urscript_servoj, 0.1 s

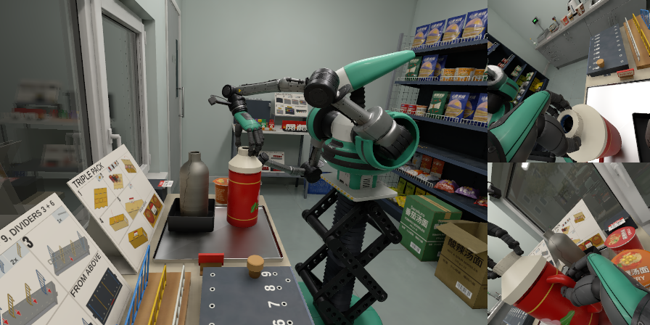R joints -2 17 -7 121 69 -40 38, 467 -46 159, 12 98 -13, 99 -12 0, 4, tips 15 37 125, 21 56 125, 4 56 125, -12 57 122, -28 59 109. L joints 131 -7 -131 58 135 -115 162, 482 45 285, -1 0 -100, 48 -88 -1, 52, tips 14 -13 124, 21 -79 126, 4 -81 126, -12 -75 122, -28 -78 109. Torso joints 281. Base. Camera 702 979 519, -22 -93 -28, -98 21 6
servoj([-0.0278, 0.3020, -0.1254, 2.1072, 1.1962, -0.6924, 0.6690]) # right
rq_move(244) # right
set_thumb([0.015, 0.037, 0.125]) # right
set_index([0.021, 0.056, 0.125]) # right
set_middle([0.004, 0.056, 0.125]) # right
set_ring([-0.012, 0.057, 0.122]) # right
set_little([-0.028, 0.059, 0.109]) # right
servoj([2.2916, -0.1138, -2.2864, 1.0144, 2.3478, -2.0154, 2.8263]) # left
rq_move(117) # left
set_thumb([0.014, -0.013, 0.124]) # left
set_index([0.021, -0.079, 0.126]) # left
set_middle([0.004, -0.081, 0.126]) # left
set_ring([-0.012, -0.075, 0.122]) # left
set_little([-0.028, -0.078, 0.109]) # left
set_torso([0.281])
set_base([0.000, 0.000, 0.0000])

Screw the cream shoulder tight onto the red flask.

servoj([-0.0295, 0.3017, -0.1256, 2.1108, 1.1935, -0.6929, 0.6719]) # right
rq_move(246) # right
set_thumb([0.015, 0.038, 0.124]) # right
set_ring([-0.013, 0.058, 0.122]) # right
set_little([-0.028, 0.058, 0.110]) # right
servoj([2.3067, -0.0876, -2.2453, 1.0834, 2.2722, -1.9885, 2.7573]) # left
rq_move(162) # left
set_thumb([0.020, -0.058, 0.110]) # left
set_index([0.020, -0.058, 0.121]) # left
set_middle([0.004, -0.069, 0.122]) # left
set_ring([-0.012, -0.078, 0.122]) # left
set_little([-0.028, -0.079, 0.109]) # left
set_base([0.000, 0.000, 0.0001])
